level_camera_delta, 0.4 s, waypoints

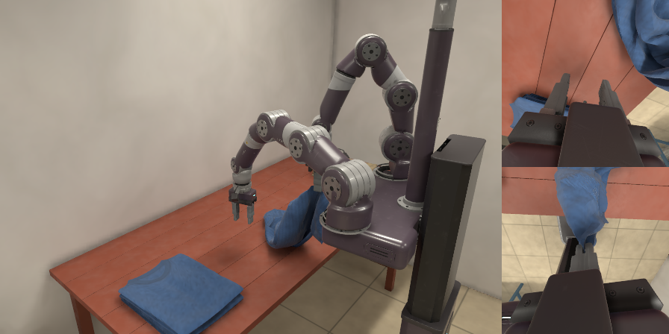R 227 578 1226, 0 100 0, 47 0 88, 3. L -41 738 1297, 1 100 -1, 89 -1 -46, 50. Base. Camera 1690, -1 38 93, 100 2 0

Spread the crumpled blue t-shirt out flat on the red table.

R500499501500500500497 L502500501500505499492 B500500500
